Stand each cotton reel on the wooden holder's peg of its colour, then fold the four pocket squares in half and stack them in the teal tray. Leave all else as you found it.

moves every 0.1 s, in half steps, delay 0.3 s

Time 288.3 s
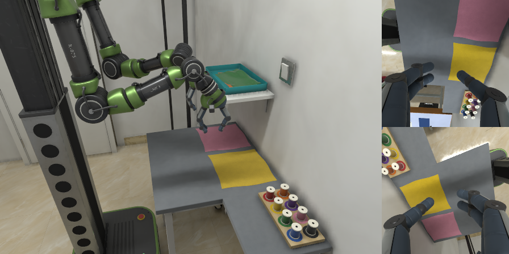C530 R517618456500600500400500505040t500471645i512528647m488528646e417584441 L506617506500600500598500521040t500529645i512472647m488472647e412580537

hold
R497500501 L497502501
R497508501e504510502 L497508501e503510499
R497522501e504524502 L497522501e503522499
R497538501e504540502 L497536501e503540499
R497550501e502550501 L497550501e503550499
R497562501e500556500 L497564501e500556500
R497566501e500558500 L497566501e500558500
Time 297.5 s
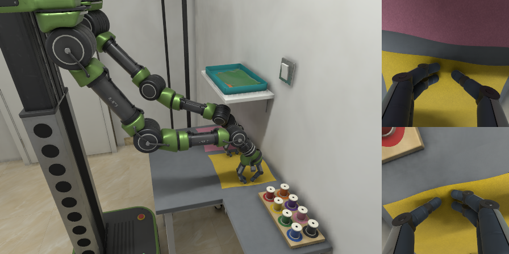C530 R558689465500600499400500499015t500485643i512518646m488517646e456620449 L548689515500600500598500522020t500519645i512482646m488482646e451605532

Ri500502501
Lm500499500
Li500496501
Ri500501500 Lt500499500i500499501m500501500
Rt500503499i500498499m500498499 Lt500496498i500502499m500503499
R497502501t500507498i500495499m500495499 Lt500493497i500505498m500506498
Rt500509497i500493498m500493498
Rt500508497i500493498m500493498 Lt500494498i500506498m500506498
Rt500506498i500493498m500494498 Lt500494499i500506499m500505499
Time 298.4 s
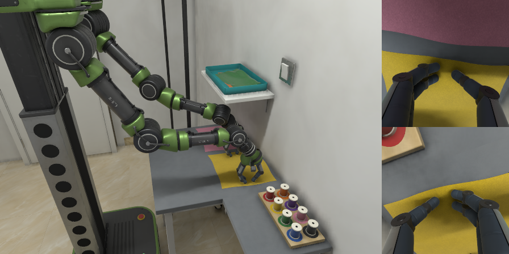C530 R558688465500600499400500499020t500481645i512518646m488518646e456620449 L548688515500600500598500522020t500519645i512482646m488482647e451605532

R497500501m500497499 L497500501t500495499
Rt500502500i500497500m500499500 Li500504499m500503499
Rt500500501i500499501m500500501 Lt500499500i500503500m500502500
R497498501t500498501i500501501m500502501 Lt500501501i500502500m500500501
Rt500498501m500501501 Lm500499501
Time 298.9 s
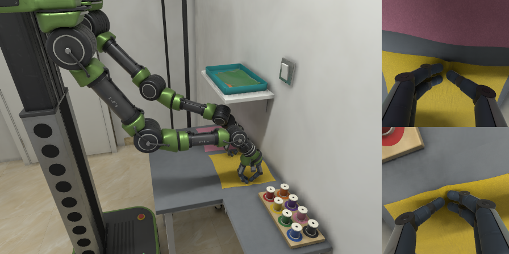C530 R558689465500600499400500499003t500491642i512511644m488510644e456620449 L548689515500600500598500522004t500509642i512488645m488489644e451605532

Rt500498501i500501501m500501501
Ri500502501 Lt500501501i500500501
R497500501t500496502i500505502m500504502 Lt500502501m500499501
Rt500496502i500505502m500505502 Li500499501m500498501
Ri500506502m500506502 L497502501t500502501
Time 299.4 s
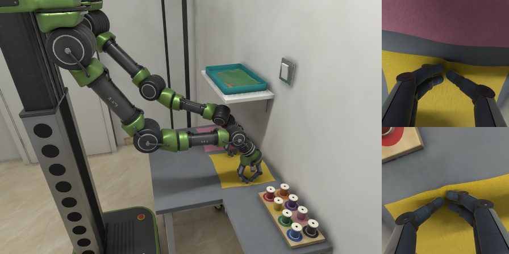C530 R558689465500600499400500499004t500489644i512510645m488510645e456620449 L548689515500600500598500522003t500510643i512489645m488490645e451605532

Rt500497501i500505502m500506502
Rt500497501i500505502m500505502 Lt500502501m500498501
Rt500497501 Li500498501
Rt500497501i500505502m500505502 L497500501
R496496500 L497496501m500498501
R496490500t500493501i500509502m500509502 L496488500t500502501
R496486500t500492501i500509502m500509502 L496482500t500503501i500497501m500497501
R496482500i500508501m500507501 L496478500t500504501i500496501m500496501
R496482500t500494499i500506499m500506499 L497480501t500511500i500489500m500489500
R496486500t500499499i500500498m500500498 L496486500t500504500i500496500m500496500
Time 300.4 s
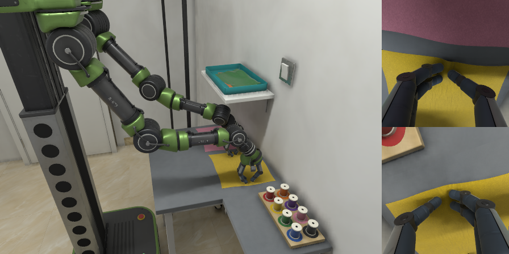C530 R558688465500600499400500499016t500483646i512516647m488516647e456620449 L548689515500600500598500522008t500513645i512488646m488488646e451605532

R496492500t500494499i500505498m500505498 Lt500510500i500490500m500489500
Ri500504499 Lt500508500i500491500m500491500
Rt500495500m500505500 Lt500508500
hold
hold
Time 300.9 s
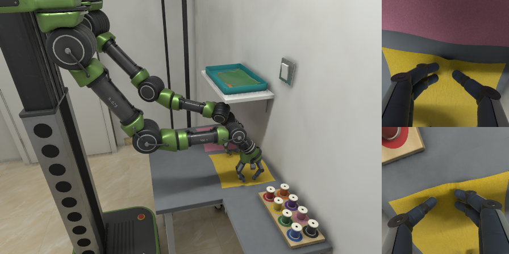C530 R557686465500600499400500499031t500476645i512523647m488523647e455620449 L547686515500600500598500522024t500521645i512480646m488480647e449607532

hold
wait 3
L499506502
L499512502
L499516502
L497514503
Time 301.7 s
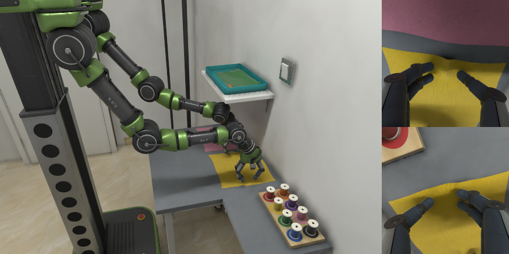C530 R557686465500600499400500499040t500471645i512528646m488528647e455620449 L547686515500600500598500522040t500529646i512472646m488472647e449607532

L497510501
L497506501
R497496501
hold
hold
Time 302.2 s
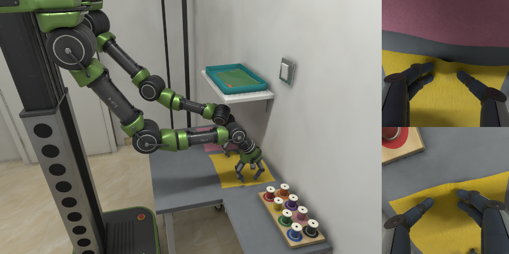C530 R557686465500600499400500499040t500471645i512528646m488528647e455620449 L547688515500600500598500522040t500529645i512472646m488472647e450606532

Lt500499500i500503500m500502500
Lt500496500m500503500
Lt500492498i500506499m500506499
Lt500489497i500508498m500509498
hold
Lt500493499i500507499m500507499
Lt500497500
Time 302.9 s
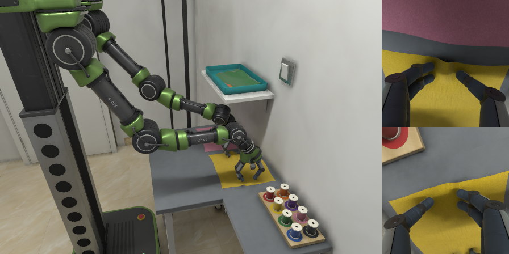C530 R557685465500600499400500499040t500471645i512528646m488528647e455620449 L548688515500600500598500522037t500527645i512473646m488473646e451605532

Lt500497500i500505500m500505500
hold
Lt500497500i500505500m500504500
hold
Lt500500501i500503500m500501500
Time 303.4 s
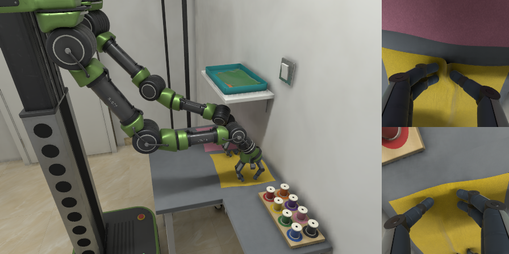C530 R557685465500600499400500499040t500471645i512528646m488528647e455620449 L547689515500600500598500522017t500516643i512481645m488482645e451605532

hold
Lt500502502i500500501m500499501
Lt500502501m500498501
Lt500502501
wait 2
Lt500499500i500502500m500502500
L499500502t500496499i500504499m500504499
Lt500493497i500507498m500506498
Lt500492497m500506498
L499500502i500506498
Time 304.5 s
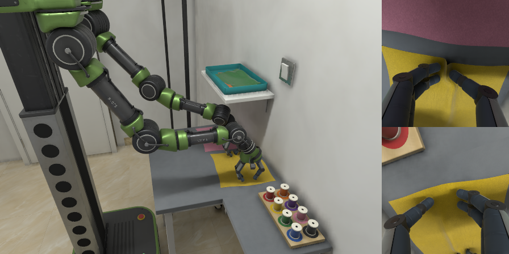C530 R557685465500600499400500499040t500471645i512528646m488528647e455620449 L547689515500600500598500522014t500515644i512483646m488484646e451605532

Li500504499m500503499
Lt500498500i500503500m500503500
L497498501t500498500
Lt500497500i500503500
Lm500503499
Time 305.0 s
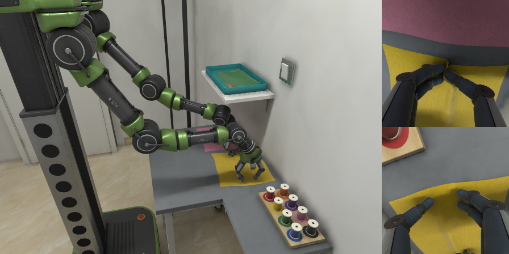C530 R557685465500600499400500499040t500471645i512528646m488528647e455620449 L548689515500600500598500522000t500507642i512490644m488491644e451605532

Lt500496499i500503499m500504499
Li500504499
Lt500496499
Lm500505499
hold
Lt500495498i500504499m500505498
Lm500505498
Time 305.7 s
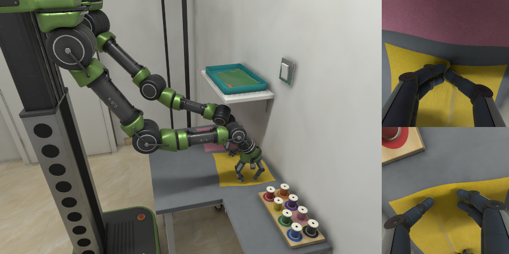C530 R557685465500600499400500499040t500471645i512528646m488528647e455620449 L548689515500600500598500522000t500507643i512492645m488492645e451605532

L497496503
L497494503t500494498
L497488503m500505498
L497484501
L497480501i500504498m500505498
L497480501
L497480501t500495498
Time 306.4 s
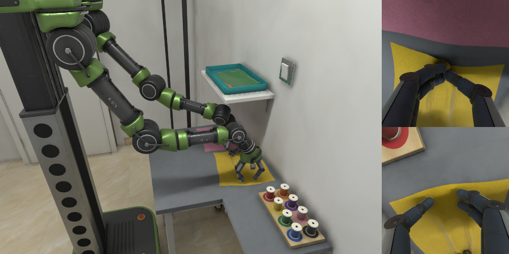C530 R557685465500600499400500499040t500471645i512528646m488528647e455620449 L548688515500600500598500522000t500506643i512493645m488493645e451605532

hold
L497490501
hold
L497496501
hold
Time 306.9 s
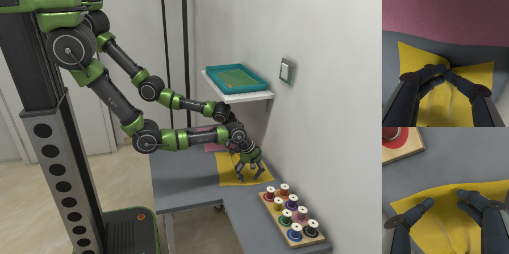C530 R557685465500600499400500499040t500471645i512528646m488528647e455620449 L548685515500600500598500522000t500505643i512493645m488493645e450606532

hold
R494504504501498498500t500501500m500499500
R491508507t500504499i500497499m500497499
R491514507502498496500t500500501i500501500m500499500
R494514504t500503500i500498500m500498500
R497512503t500499501i500500501m500500501
R497510501
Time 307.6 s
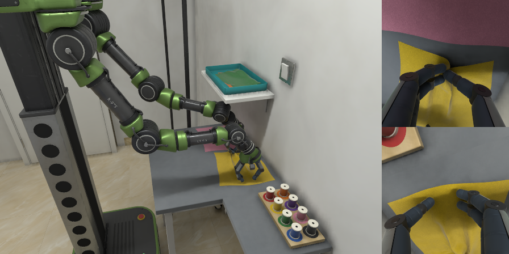C530 R557686465500600500400500498037t500473645i512527646m488527646e454621449 L548685515500600500598500522000t500505643i512493645m488493645e449607532

Rt500499500
hold
R497504501t500503499i500499500m500498500
Rt500507498i500496499m500496499
Rt500510497i500494498m500493498
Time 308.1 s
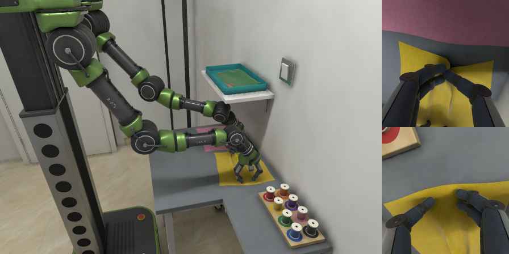C530 R556688466501600500400501498037t500473646i512527647m488526647e453621449 L548685515500600500598500522000t500505643i512493645m488493645e450606532

Rt500499500i500498500m500499500
Rt500499501i500499500m500498500
R500502500t500497502i500499501m500501501
Rt500502500i500499500m500498500
Rt500506498i500496499m500495499
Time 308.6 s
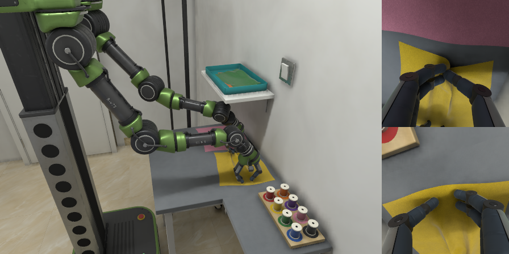C530 R556689466501600500400501498029t500478644i512523646m488525646e454621449 L548685515500600500598500522000t500505643i512493645m488493645e450606532

Rt500510497i500493498m500491498
Rt500508498m500492499
Rt500506498i500495499m500492498
Rt500493503i500502502m500503501
Rt500495503m500501501
Rt500499501i500501501m500499501
